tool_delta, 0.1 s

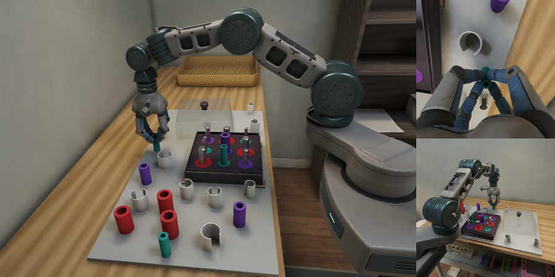R -193 465 782, 0 100 0, -77 0 64, 17, tips 0 -17 157, 18 0 157, 0 19 157, -18 0 157. Base. Camera 552, -2 52 85, 100 4 0

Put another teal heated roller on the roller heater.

R486469463500500500485t500508496i488500494m500489495r512500494 B500500500
